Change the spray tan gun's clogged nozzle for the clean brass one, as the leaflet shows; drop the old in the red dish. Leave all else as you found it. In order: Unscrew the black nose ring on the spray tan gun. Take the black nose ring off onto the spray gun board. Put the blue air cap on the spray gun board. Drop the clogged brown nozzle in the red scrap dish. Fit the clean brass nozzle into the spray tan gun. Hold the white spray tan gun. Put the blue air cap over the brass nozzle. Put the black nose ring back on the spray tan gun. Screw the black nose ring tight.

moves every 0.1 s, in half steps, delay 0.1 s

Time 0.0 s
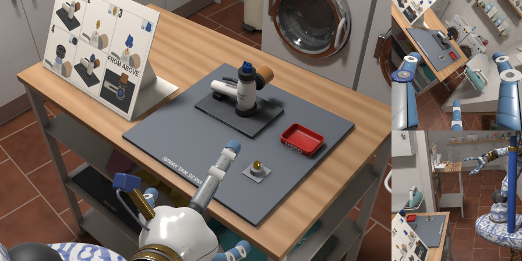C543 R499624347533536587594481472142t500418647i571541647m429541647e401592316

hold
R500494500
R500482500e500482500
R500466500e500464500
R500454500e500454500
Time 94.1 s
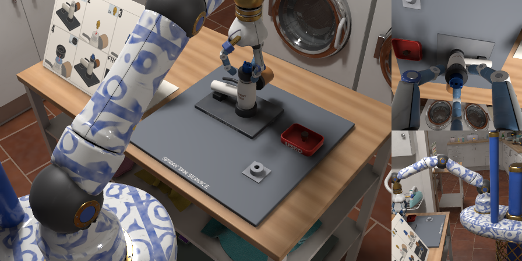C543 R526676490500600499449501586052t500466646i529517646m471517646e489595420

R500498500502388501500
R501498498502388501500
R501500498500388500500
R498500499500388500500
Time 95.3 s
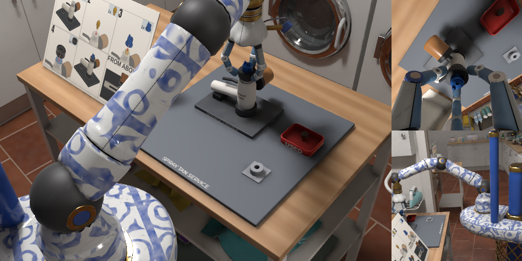C543 R526676490500600500451500413042t500471646i525515647m475515646e498600415

R500500500500528500500t500499500i500499500m500500501
R500500500500572500500t500504499i494496498m505497498
R501500498500602500500t500508497i487493495m510494495
R501498498500612500500t500511496i484492494m514491494
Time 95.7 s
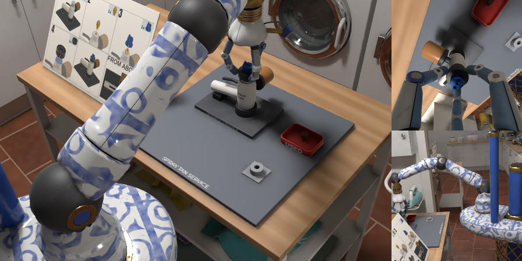C543 R526676490500600500426500433040t500473646i525514647m476515647e497600415

R500498500500612500500
R498498499500612500500
R498498499500612500500i486494495
R500498500500612500500i486495495
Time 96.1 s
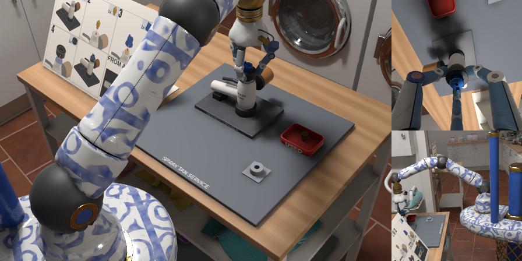C543 R526676490500600500400500507038t500473646i524513646m476514646e494597417

R499498502500612500500
R497498501498612499500
R497498501498614499500
R500498500500612500500
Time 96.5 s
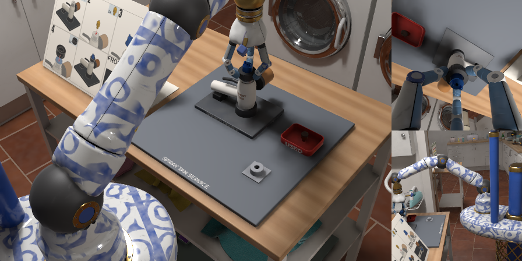C543 R526676490500600500436500577039t500473646i524513646m476514646e490596419

R500498500501612498500
R500498500500612500500
R499498502500612500500i486496495m512491494
R499498502500612500500
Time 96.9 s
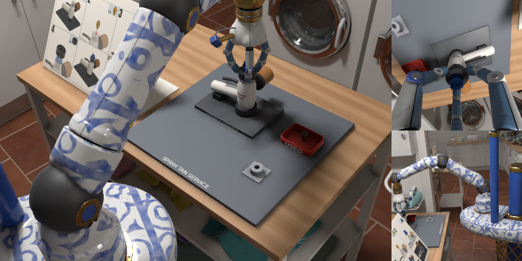C543 R526676490500600500511500599039t500473646i524513646m476513646e486595421

R500498500501612498500
R500498500498612499500
R500498500498612499500
R500498500500614500500
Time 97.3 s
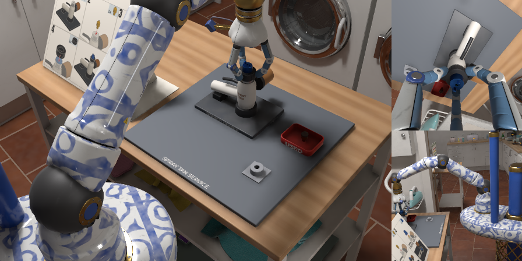C543 R526676490500600499585501552039t500473646i523514646m475513646e482595424

R500498500501614498500
R500498500501612498500
R500498500500612500500i489495495m515493494
R501498498500612500500
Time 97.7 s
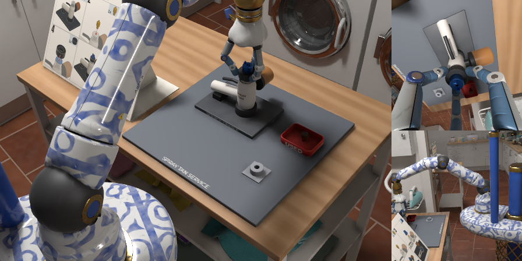C543 R526676490500600500599500484039t500473646i522514646m475513646e479594426

R501498498498612499500
R498498499499612497500
R500498500499612497500
R500498500500612500500
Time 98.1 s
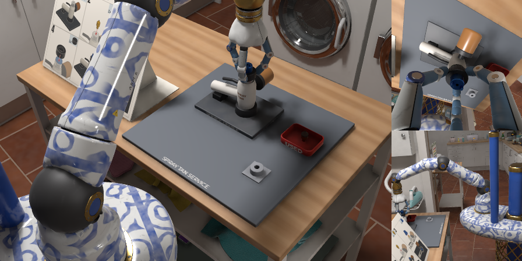C543 R526676490500600500557500418039t500474646i523514646m476514646e476595428

R501498498500612500500
R499496497500612500500
R498498499498612499500
R501498498498612499500i486495496m513490494
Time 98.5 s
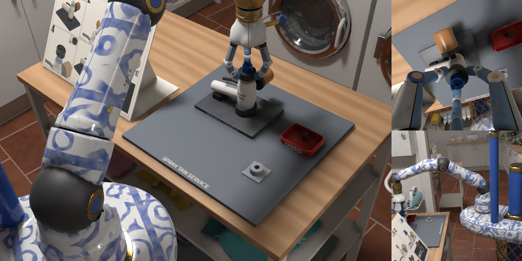C543 R525676490500600500470500404039t500474646i525513646m477515646e471596432

R501496498498586499500i484497495m511489494
R501496498500542500500
R499498497500512500500i483501495m510486494
hold
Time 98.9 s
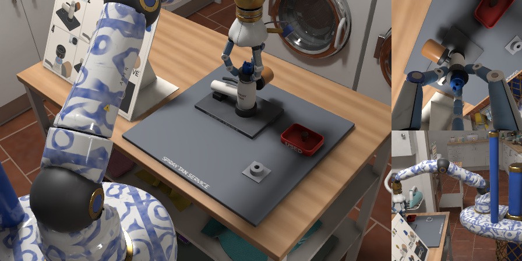C543 R526676490500600500437500422038t500473646i526510646m478516646e470597433

Ri484500495m510487494
Rt500504498i493500498m505493497
Rt500499500i500500501m500501500
Ri501501500m499501500
Rt500499500i501502500m498501500
R500498500t500499500i501502500m498501500
Rt500497500i503502500m497501500
Rt500490500i507506500m492503500
Rt500486500i510509500m487505500
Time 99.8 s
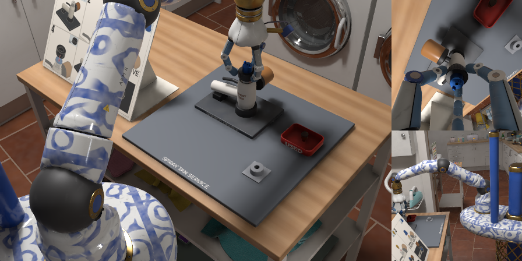C543 R526676490500600500437500423045t500470646i528512647m476518646e470597433

Rt500483500i513512500m483507500
Rt500482500i515512500m482508500
Rt500485500i514510500m485507500
hold
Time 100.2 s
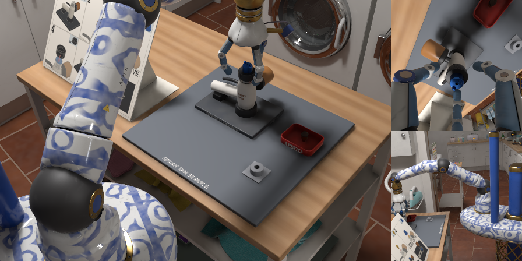C543 R525676490500600500437500423079t500452647i541523647m460524647e470597433

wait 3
Rm499500500
hold
hold
R500488500
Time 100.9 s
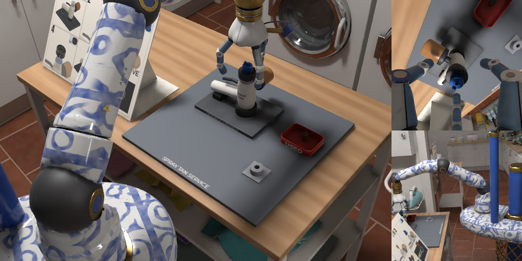C543 R525676490500600500437500423100t500442646i550529647m450529647e470597433

R500470500
R499450497504496497500
R497438494508488493500
R490440485512480490500
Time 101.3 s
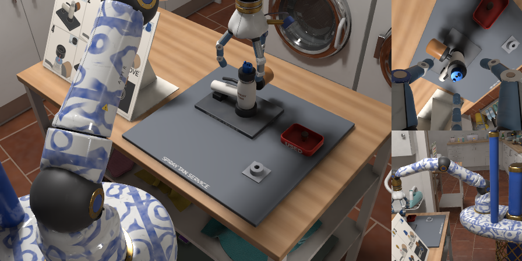C543 R525669490501600502438502421100t500442646i550529647m450529647e469595431

R484450475513476489500
R478464468514474487500
R476472465514474487500
R475478462512474486500
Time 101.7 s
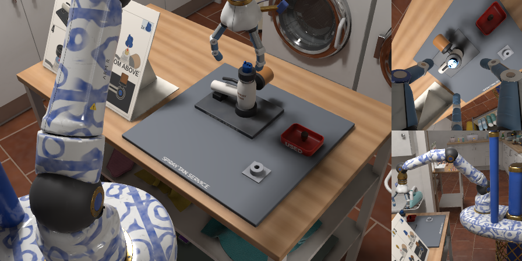C543 R522659485509599512453515413100t500442646i550529647m450529647e462582422

R476482465513474484500
R476484465513474484500
R476486465511474483500
R475486462509474482500
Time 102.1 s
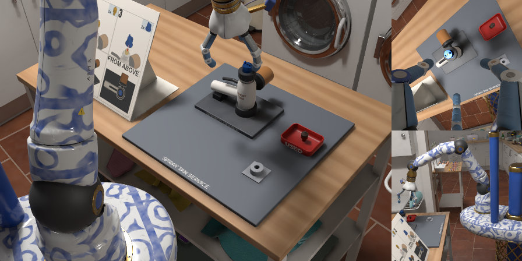C543 R517656478516596524473528408100t500442646i550529647m450529647e455571408

R475486462509476482500
R472486458509476482500
R470484457510476481500
R470484457509478482500
